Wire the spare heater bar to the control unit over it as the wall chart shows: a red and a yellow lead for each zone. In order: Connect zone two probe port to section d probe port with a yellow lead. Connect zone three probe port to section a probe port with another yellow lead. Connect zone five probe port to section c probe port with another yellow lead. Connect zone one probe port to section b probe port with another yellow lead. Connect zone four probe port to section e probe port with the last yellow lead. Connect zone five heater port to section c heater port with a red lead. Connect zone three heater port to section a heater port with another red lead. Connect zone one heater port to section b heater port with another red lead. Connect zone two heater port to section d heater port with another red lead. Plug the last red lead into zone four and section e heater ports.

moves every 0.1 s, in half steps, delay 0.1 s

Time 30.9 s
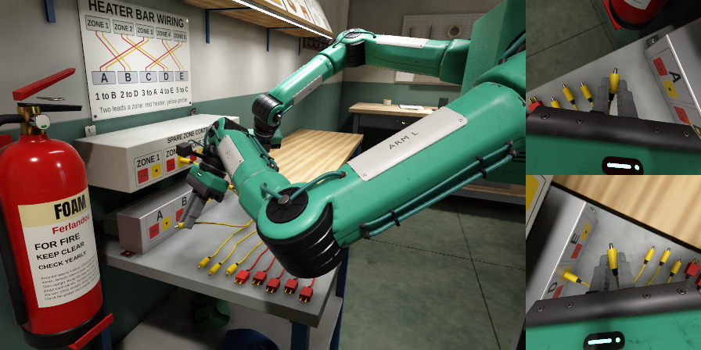C517 R497576525487587548596500526012e573483544 L460585425457587475449500586012e517550352

R468460455500462500500 L501470528500536500500e489478493
R468464453500462500500 L501480534500536500500e492486499
R468466451500464500500 L501502534500536500500e496494498
R469470449500464500500 L499520532500538500500
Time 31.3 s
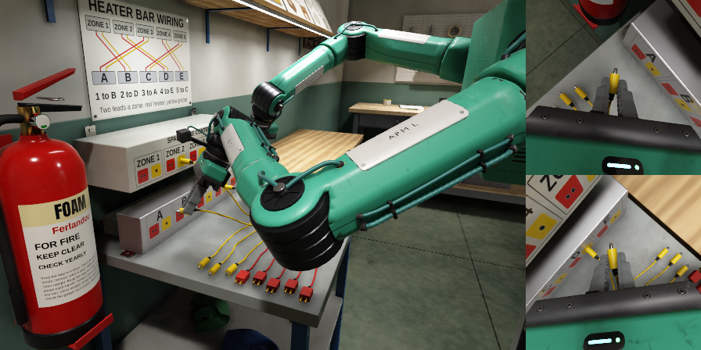C517 R489567514472587541583500555012e572477541 L460581432451587489478500598012e514546350

R465476447500464500500 L498530526502538500500
R463478444500464502500e484496478 L496534522502536500500
R463482444500464502500e482496476 L496536520500536502500
R463488444500464500500 L496536518500536502500
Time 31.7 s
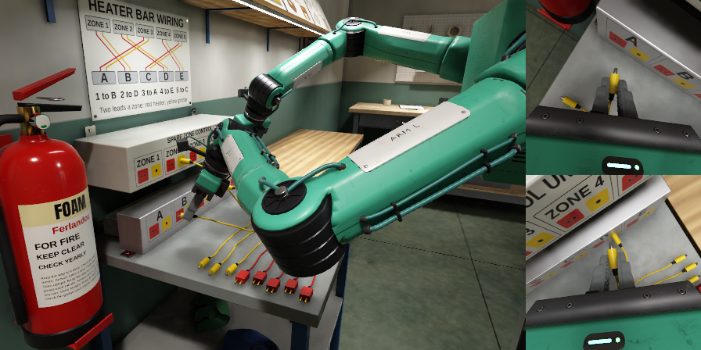C517 R482563503463587534567500574012e570476538 L459587437450587502503500600012e515546348

R463494448500464500500 L496536518500536500500
R462498452500464500500 L497534516500536500500
R469500463498468502500 L497526514502532500500
R478502474498476502500 L497516510502524500500
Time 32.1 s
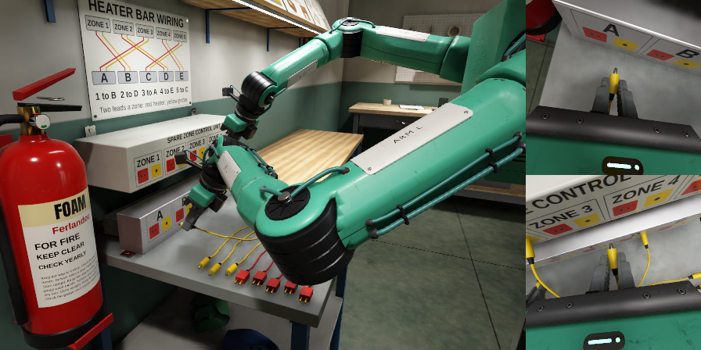C517 R473562492456587523545500589012e566477533 L458595441452586515530500595012e517547345

R491502487500486500500 L500506504500514500500
L502500500
hold
hold
hold
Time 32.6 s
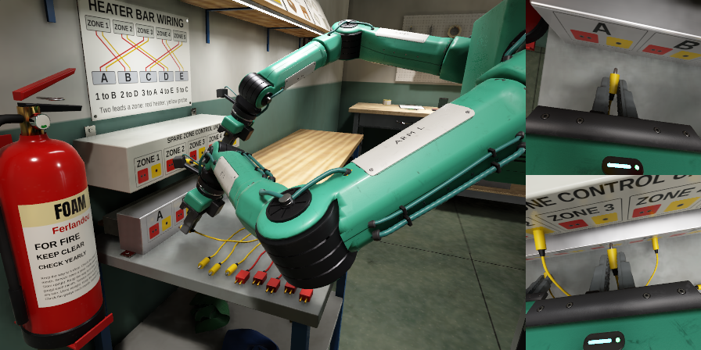C517 R471562490454587518537500593012e565478533 L457597442454586520538500592012e517547344

hold
L502498502
R504498502
hold
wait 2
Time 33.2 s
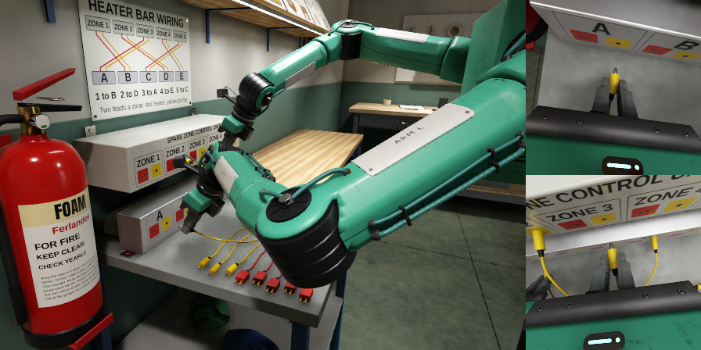C517 R471563490454587518537500593012e565478533 L457597442454586520538500592012e517547344

R484494502 L486492505
R467492507 L471490509
R467494511 L469492511
R475496510 L477494512
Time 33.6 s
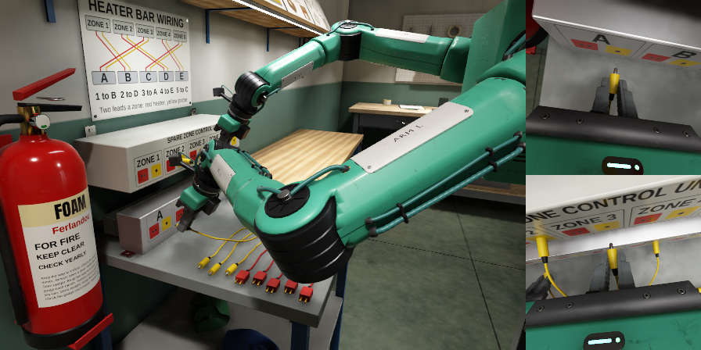C517 R467562490454587518537500593012e564479531 L454596443454587520538500592012e516547346

R485496507 L483494508
R489496507502500502500 L487496507
R487498507 L487496507500500502500e492492517
R483498508 L483496508
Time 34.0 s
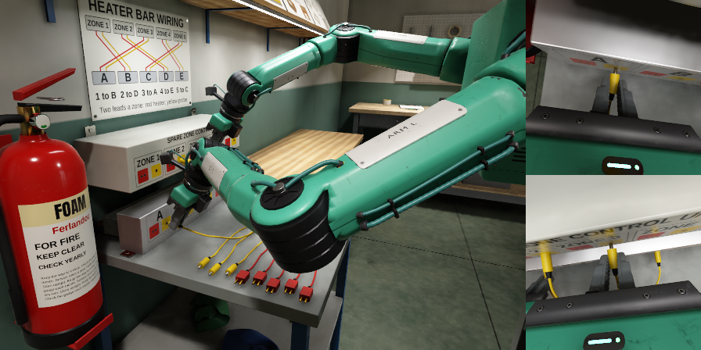C517 R462561492453587519537500593012e562481529 L449596445454587519538500592012e514545350

R479498510500500504500 L479496510502500502500
R475498512 L477496512502500504500
R481498510502500504500
hold
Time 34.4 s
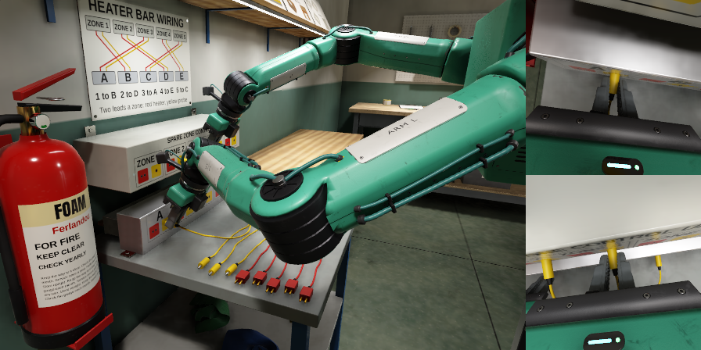C517 R461562493454587518537500593012e561483528 L447596446454587519538500592012e514545352

L483496508503500506500
hold
hold
R489498507 L491496505502500504500
R498498504500500504500 L498496504502500502500
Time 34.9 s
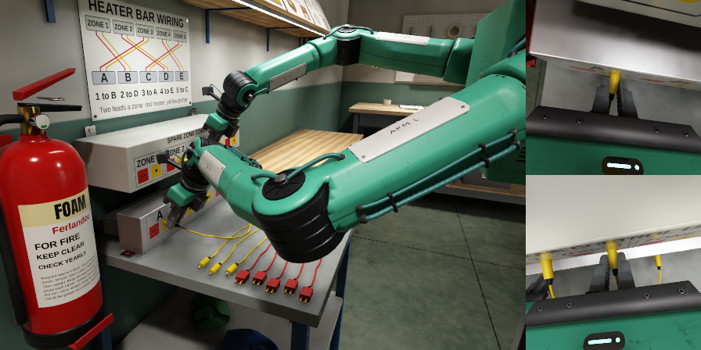C517 R461562493454587519537500593012e561483527 L447596446454587518538501593012e514545353

R502498500500500502500 L504496500
R506498499 L506496501
L506496501
R506498501 L506496501
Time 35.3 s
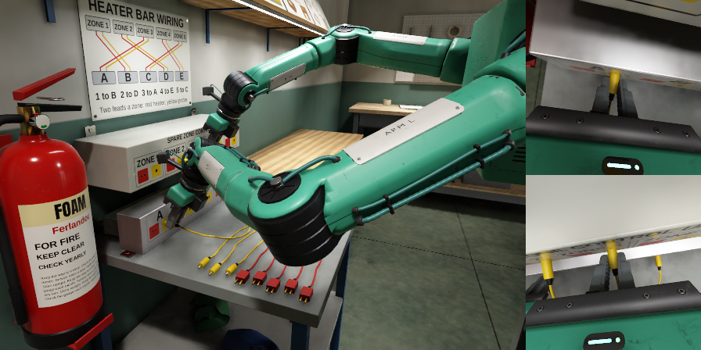C517 R461562493453586519537500593012e562482529 L447596446454587519538500593012e514545351

hold
hold
R506498499500500498511 L506496501500500500511
hold
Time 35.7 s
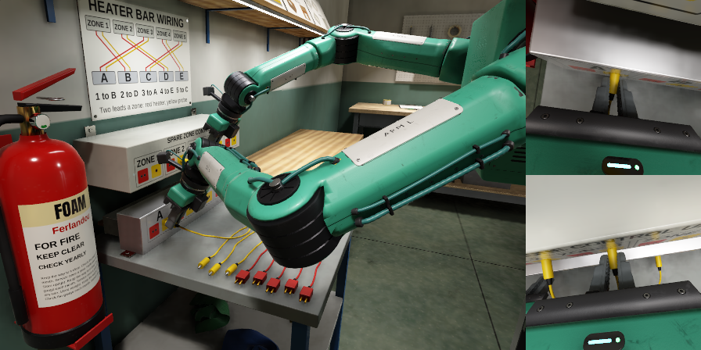C517 R461562493453586519537500593012e562482529 L447596446453586519538500593014e514545351

R506496501
R502496502
hold
L500500500
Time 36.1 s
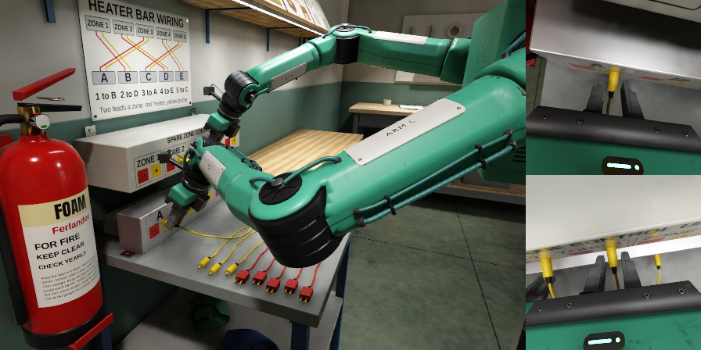C517 R461562493454587519537500593023e562482529 L448596446453586519538500593023e514545351

R510494499 L504494498
R525488494 L513488495
R541486496500510502500 L521480490500490500500
R556488501500526502500 L527476486500476500500
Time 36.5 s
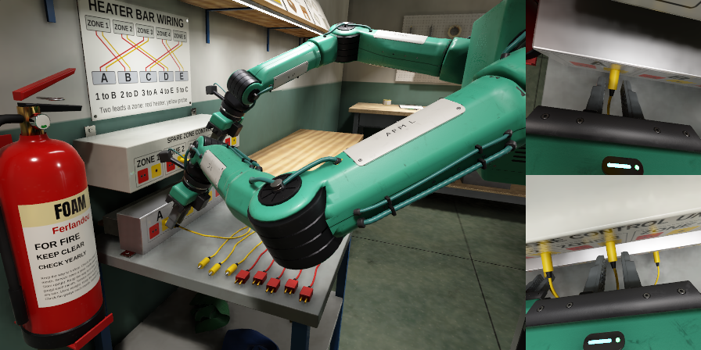C517 R464560492454587519538500592023e563480530 L449595445453586518537500593023e514545350

R566494508500534500500e510474505 L530474485500466500500
R567500518500536500500 L528476482500462500500
R564508526498538498500 L528476482500462500500
R561514532498538498500 L530474481500462500500e497498512
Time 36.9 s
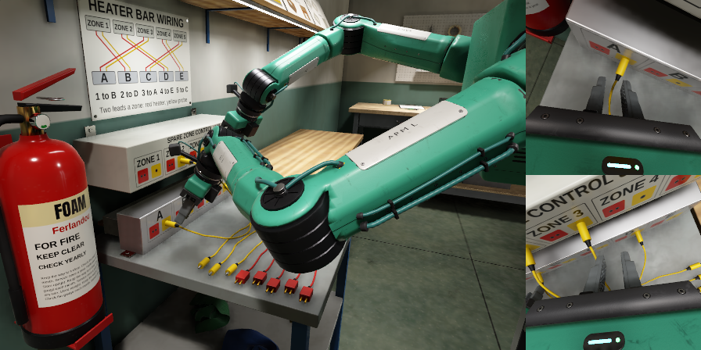C517 R478560495459586530560500580023e566475532 L455590441450586506512500599023e515546350

R557520535500538500500 L530474479500462500500
R555522537500538500500 L528476477500464500500
R553524537500536500500 L528478477498464500500
R551526539500536500500 L528478477498462500500
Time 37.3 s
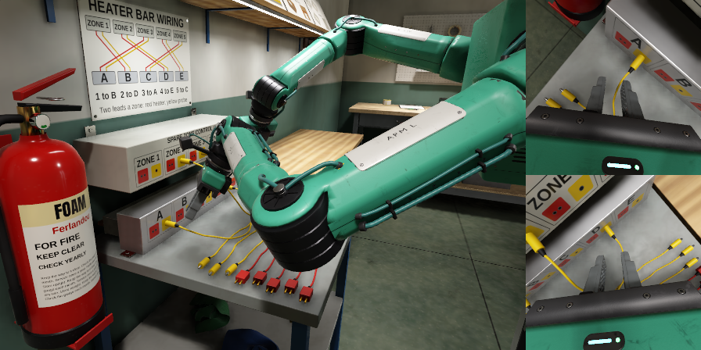C517 R490565503470587540581501559023e568475536 L461584436450586492484499599023e515547351

R548530541500538498500 L530480475500462500500
R546532540500538498500 L529482471500462500500
R542534540500536500500 L527492466500462498500
R542534540500536500500 L527502466500464500500
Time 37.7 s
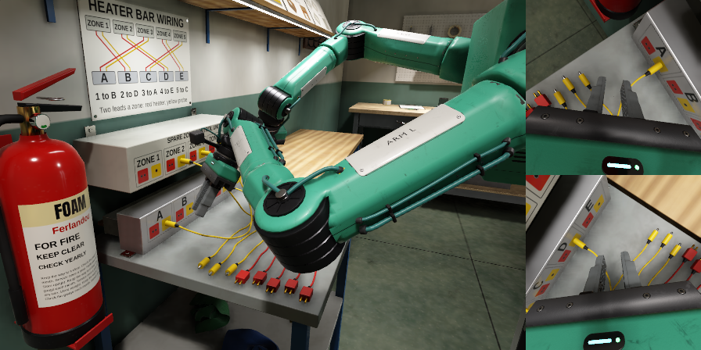C517 R500572512483587547594500534023e570478540 L467581430455586478456500590023e516549353

R541536538500538500500 L523512470500464500500
R539538538502538500500 L517524473500462500500e509514511
R537542538500536500500 L510532479498462500500e508514517
R535544535500536500500 L507536485498462500500e502506518
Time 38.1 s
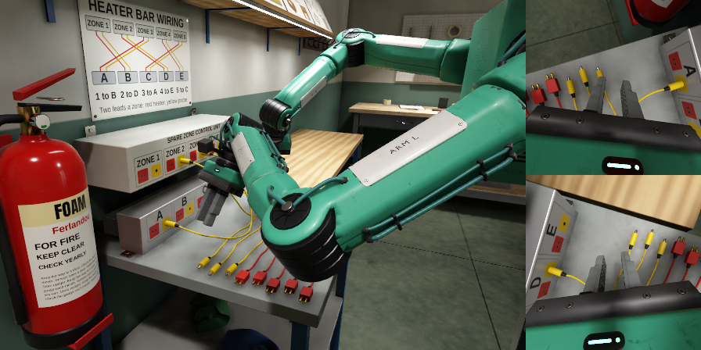C517 R508580520497586550600500506023e572483543 L471585424463587466432499573023e518552354

R531546531500538500500 L509536491500462500500e495494516
R528546527500538500500 L507534493500464500500e490488517
R522544520500536500500 L507530495500464500500e488484519
R515536509500536500500 L506522497502462500500e484478519
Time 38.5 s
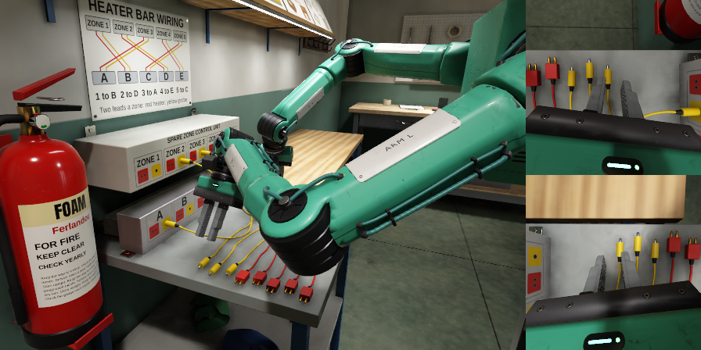C517 R514591527511587549597500477023e573491545 L472593422474586457414500551023e518552357

R508520501500528500500 L504512498502472500500e487480515
R504506498500514500500 L502502498500488500500e493490509
hold
hold
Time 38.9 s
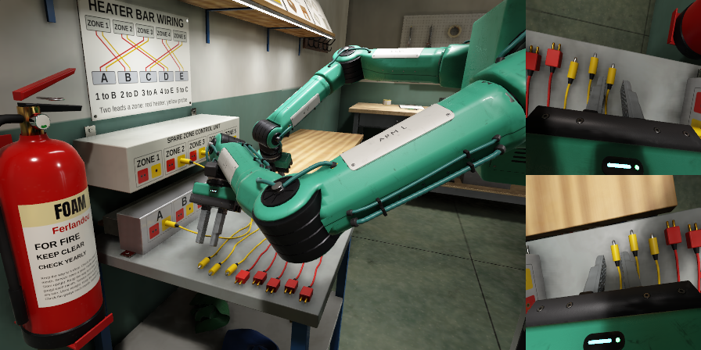C517 R515595528519587546592500461023e572496544 L472596421482586453407500536023e515549359

hold
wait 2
R500498498 L500500498
hold
hold
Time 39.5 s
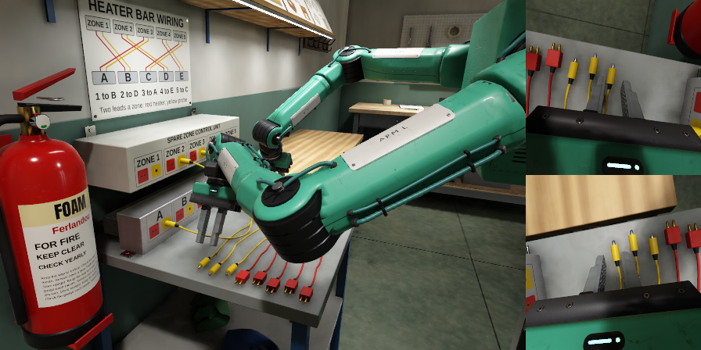C517 R515595528519587546592500462023e572496544 L472596421482586453407500537023e515549359

hold
R508516505 L501514492
R511534509 L501532484502502500500
R509536509 L501536486
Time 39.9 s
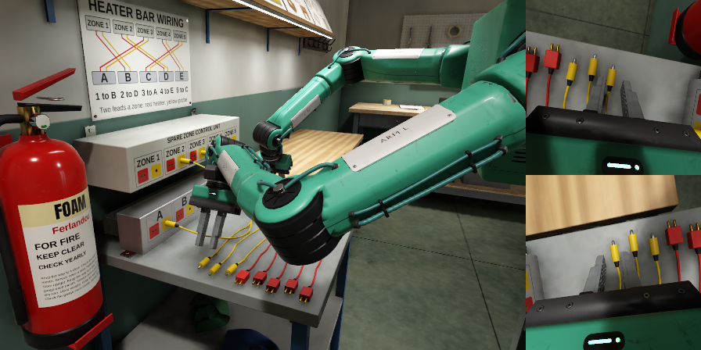C517 R516598529519587546592500462023e572497544 L472598420481587453407500537023e516549359

R504528504 L501530492
R504524502e491514489 L499522494
R504516502 L500516496
R502506502 L502508498
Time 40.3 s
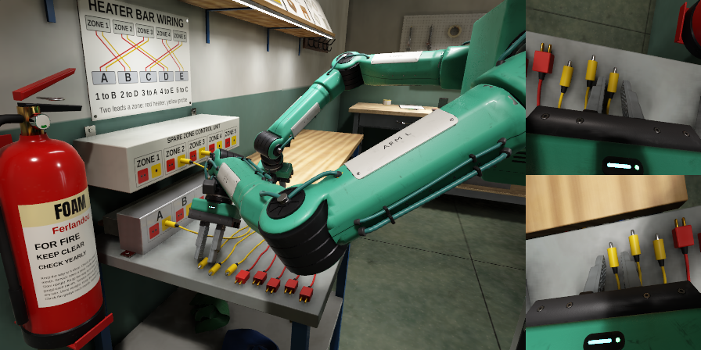C517 R517604530519587546592500462023e571501544 L472605418481587454407500537023e518552357

R504502500 L502502498
R502500500
R502500500500498500477 L502500498500500500477
hold
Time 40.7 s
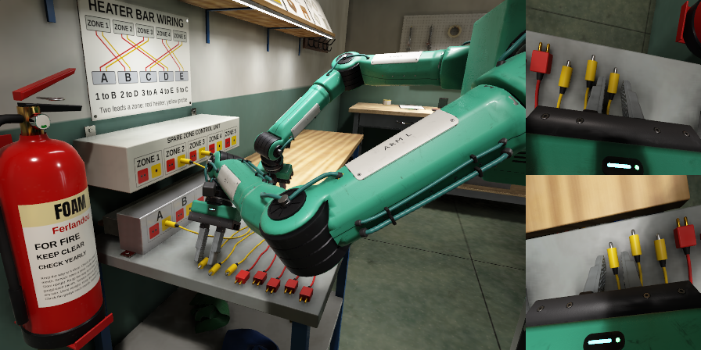C517 R517605530519587546593500462013e571501543 L472605418481587454407500537013e518552357

L500500500
hold
hold
hold
R498490502500492500500e504508504 L497482506500508500500
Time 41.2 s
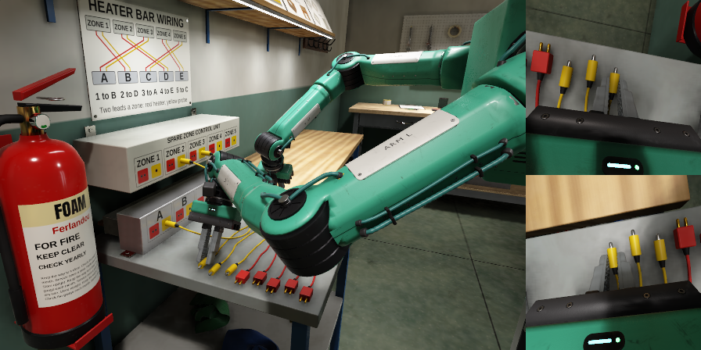C517 R517605530519587546593500463012e571501543 L472605418481587454407500537013e518552357

R492478501500484500500e513506513 L493462511500516500500
R488466501500474500500e509494511 L492444519500526502500
R486458499502466500500 L493436528500534502500
R484454499502464502500 L495436536500536500500
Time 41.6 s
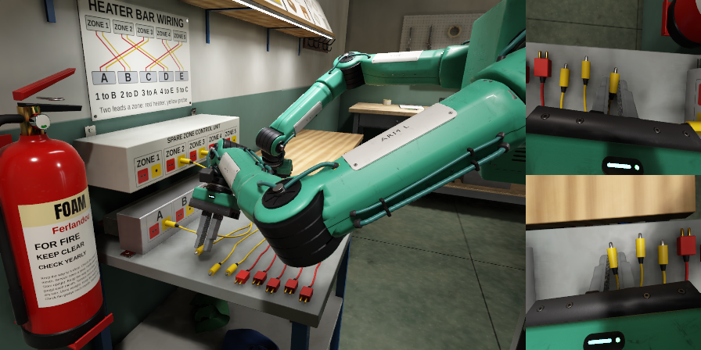C517 R514600530512587549597500477012e573501546 L470597422474587457414499551013e516549357

R484456501500464500500 L496440544500536500500
R484458502500464500500 L501448552500536500500e480468522
R484458501500464500500 L503454558500538500500
R484456501500462500500 L506462563500538500500
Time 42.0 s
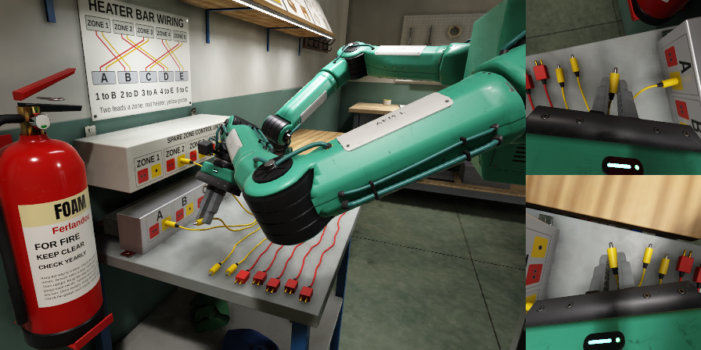C517 R511591530497586550600500505012e576493548 L469585432463587466431500573013e512542359

R482456500500464500500 L510470567500536500500
R484458501500464500500 L509480571500536500500
R484458501500464500500 L511488573500536500500e496486540
R482456502500464500500 L513496574502536500500e496486538
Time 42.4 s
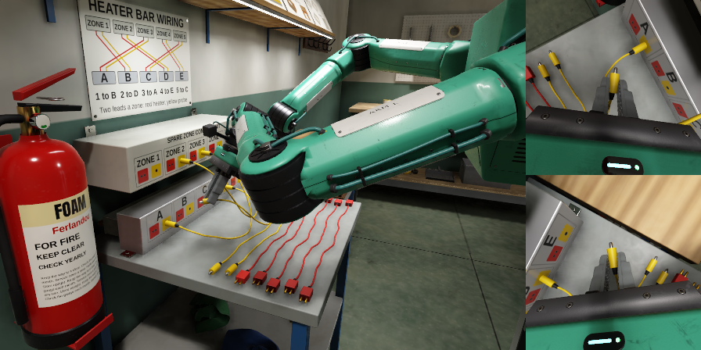C517 R506582531483586548594500533012e580486552 L471580447455587477455500589013e510538366

R482458502500464500500 L513500574502538500500
R482458502500462500500 L513510572500538500500
R482458504500462500500 L512516569500536500500
R481458506500464500500 L512520569502536500500
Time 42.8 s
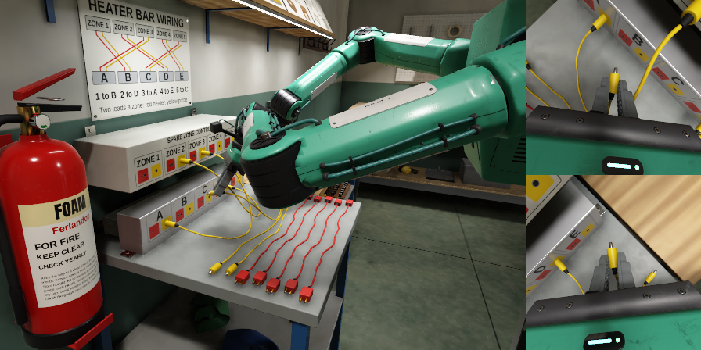C517 R502572532471586541581500558012e585480555 L473581464451587491482500598013e510536375

R479460508500464500500 L512526567502536500500e507500533
R475464508500464500500 L512532565502538502500
R473468512500464500500 L510534561502538502500
R471478513500464500500e510494505 L507540557500536500500
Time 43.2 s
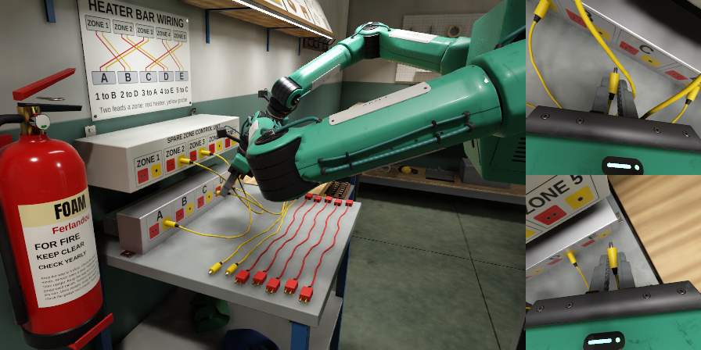C517 R497565534461587531562500578012e591476559 L476588479450586505510500600013e511536382

R469488513500464502500 L505540553500536500500
R473496510500468502500 L504534539500532500500
R482500504500476500500 L504524524502524500500
R492500499500486500500 L501512510502514500500
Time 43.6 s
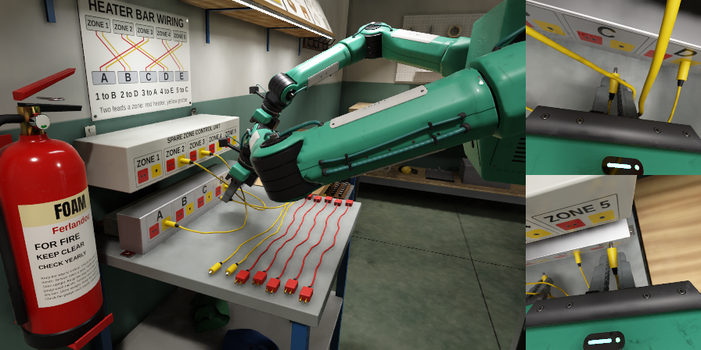C517 R490563537454586520541500591012e593476560 L476596489453586517534500594013e513539387

hold
L502498498
hold
hold
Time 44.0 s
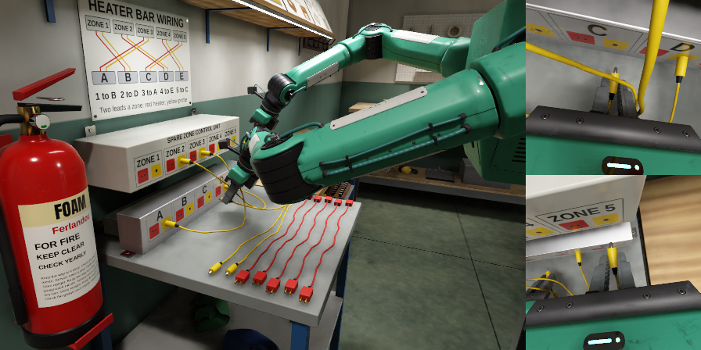C517 R489563537453586518537500593012e594477561 L477597491453586520538499592013e514540387

hold
R500498496
hold
R502498496
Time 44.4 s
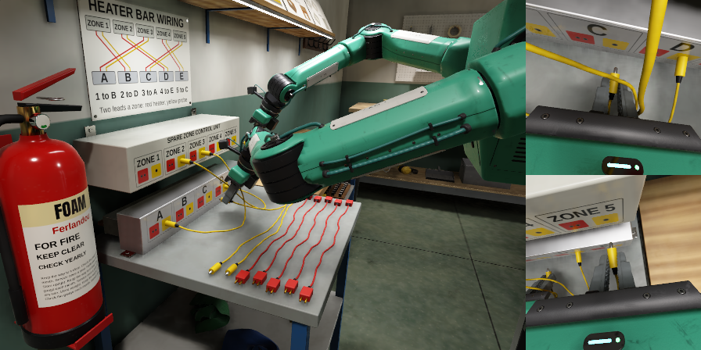C517 R489563536453586518537500593012e593477561 L476597491453586520538500593013e514540387

hold
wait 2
R486492503 L484494497
R471488509502500498500 L470490497498500500500
R469492509 L468492501
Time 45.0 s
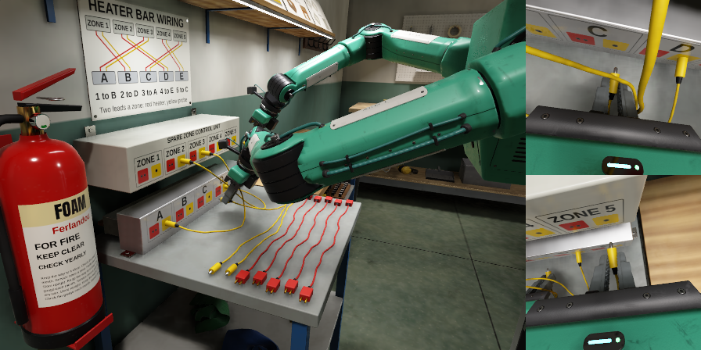C517 R488563537453586518537501593012e593477560 L475597490453586519538500592013e514539387

R475494508 L475494506
R483494506 L483496506e501490516
R488496503 L487496505
R486498505 L484496504
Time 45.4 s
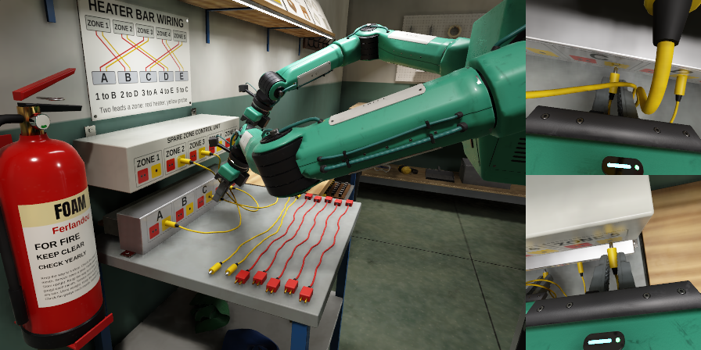C517 R482562539454587519537499593012e589478558 L469596492454587519538500592013e514537390

R481498506500500502500 L479496506
R477498508502500504500 L475496508502500502500
R473498512 L471496511503500506500
R477498508 L473496510
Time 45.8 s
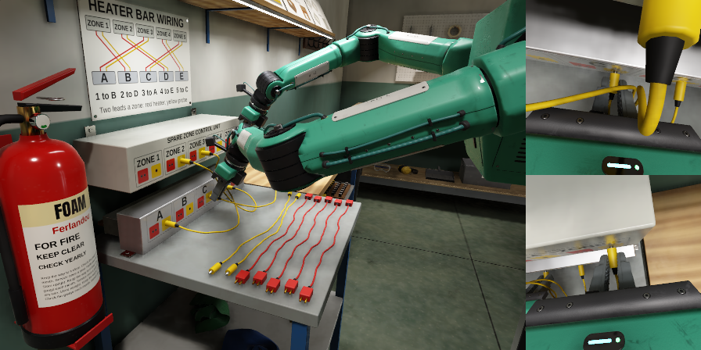C517 R480562540454587519537500593012e587479557 L467596492455587518538501593013e514536393

R479498508
hold
hold
hold
R487498505 L487496505504500504500
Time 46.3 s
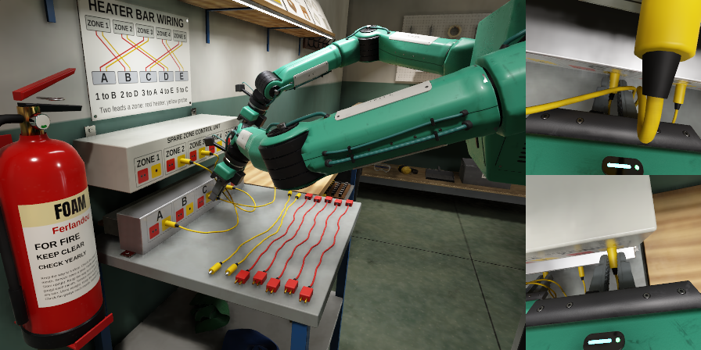C517 R480562540455587519537499593012e586480556 L467596493454587518538501593013e515536394

R496498502500500504500 L494498501504500502500
R502498498500500502500 L500498498
R504498496 L504498496
R504498496 L504498496500500500500
